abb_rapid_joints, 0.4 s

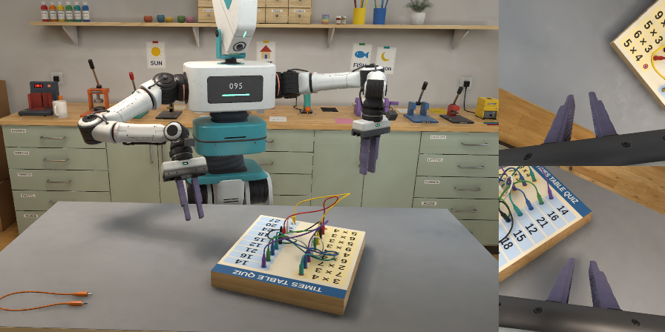R joints 55 56 -66 120 -138 71 57, 527 -215 122, 58 10 -81, 12 -99 -3, 27. L joints 105 60 -103 93 -83 89 51, 482 359 201, 0 0 -100, 34 -94 0, 28. Torso joints 377. Base. Camera 1744 -385 660, -92 25 -30, 26 97 1
T_ROB_R: MoveAbsJ [54.6,56.1,-66.5,120.0,-138.3,70.9,57.2], vmax, fine, tool0;
T_ROB_R: g_MoveTo 27.4;
T_ROB_L: MoveAbsJ [104.8,60.3,-103.2,93.0,-82.7,89.3,51.5], vmax, fine, tool0;
T_ROB_L: g_MoveTo 27.5;
Set_torso [376.8];
Set_base [0.0,0.0,0.0];

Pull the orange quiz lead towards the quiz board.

T_ROB_R: MoveAbsJ [52.5,62.8,-65.9,113.6,-141.7,69.5,63.0], vmax, fine, tool0;
Set_base [0.1,0.0,0.0];
